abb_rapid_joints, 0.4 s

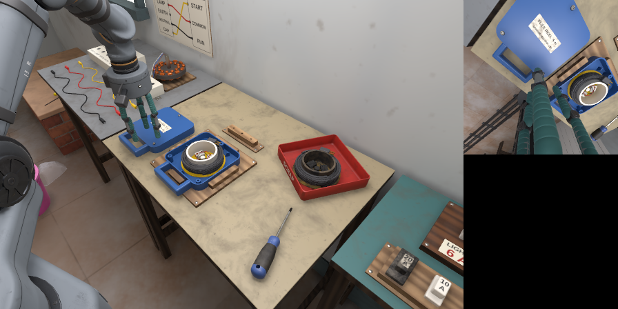R joints -43 25 48 86 -14 54 -64, 583 236 89, -1 0 -100, 93 -38 0, 57. Torso joints 799. Base. Camera 106 -282 594, 65 33 -68, 42 -91 -4
MoveAbsJ [-43.0,25.3,48.5,85.5,-14.5,54.1,-64.4], vmax, fine, tool0;
g_MoveTo 57.4;
Set_torso [799.2];
Set_base [0.0,0.0,0.0];

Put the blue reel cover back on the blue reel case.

MoveAbsJ [-45.4,19.4,53.8,76.6,-15.6,58.5,-57.5], vmax, fine, tool0;
g_MoveTo 46.0;
